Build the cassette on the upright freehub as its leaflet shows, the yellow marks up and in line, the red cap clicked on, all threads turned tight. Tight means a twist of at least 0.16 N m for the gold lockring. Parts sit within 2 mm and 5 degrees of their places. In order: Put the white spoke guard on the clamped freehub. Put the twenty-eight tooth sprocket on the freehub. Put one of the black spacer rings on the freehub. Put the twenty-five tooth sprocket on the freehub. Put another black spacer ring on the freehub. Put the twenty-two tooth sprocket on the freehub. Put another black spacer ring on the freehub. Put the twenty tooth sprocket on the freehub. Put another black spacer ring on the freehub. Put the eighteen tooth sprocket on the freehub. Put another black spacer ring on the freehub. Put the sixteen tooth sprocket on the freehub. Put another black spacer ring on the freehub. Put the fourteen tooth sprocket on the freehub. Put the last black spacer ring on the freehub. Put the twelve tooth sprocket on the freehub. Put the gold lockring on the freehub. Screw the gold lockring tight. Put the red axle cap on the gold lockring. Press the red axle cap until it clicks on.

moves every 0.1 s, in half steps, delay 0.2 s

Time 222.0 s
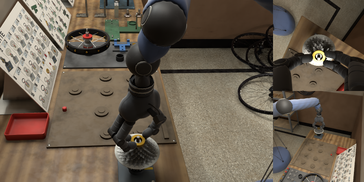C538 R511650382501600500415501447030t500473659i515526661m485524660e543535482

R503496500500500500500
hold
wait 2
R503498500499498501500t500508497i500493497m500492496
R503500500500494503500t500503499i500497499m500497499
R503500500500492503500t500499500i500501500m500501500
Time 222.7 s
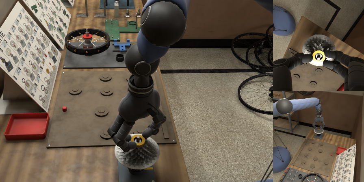C538 R511650382501600500415501447030t500473659i515526661m485524660e543535482

R501500499500490500500t500498500i500502500m500502500
R501500499500472500500t500496500i500504500m500504500
R503500500500452500500
R501498501500430500500e510478490
R503496500500414500500m500502500
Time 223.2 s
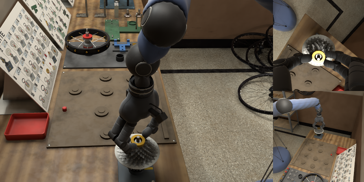C538 R511651381500600500422500437034t500471658i515528661m485526660e543534482

R503494500500406500500
R501496499499404501500t500501500i500500499
R501498499499404501500
R503496500500406500500
R504496499500406500500
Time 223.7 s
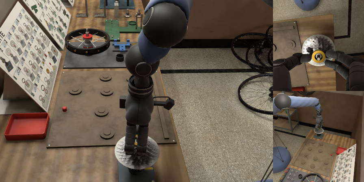C538 R510651381500600500499500400038t500469658i515530660m485529661e547527479

R503496497500404500500e508486486
R503496497500400500500i500499500
R503496500500402500500
R504496499499402501500
R504496499499402501500
